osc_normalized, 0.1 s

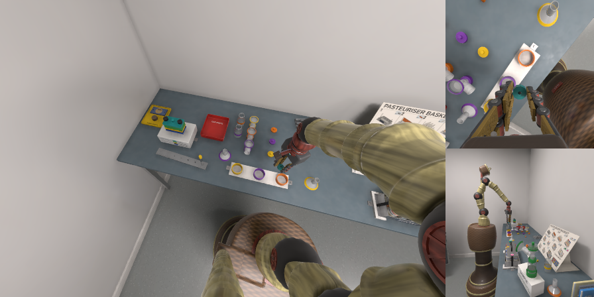R 380 45 208, -1 2 -100, -76 -65 0, 26. Base. Camera 36 212 892, 45 14 -88, 30 -95 0

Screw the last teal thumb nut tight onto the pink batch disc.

[0.009, -0.150, -0.002, -0.002, 0.000, 0.047, 0.68, 0.000, 0.000, 0.000]
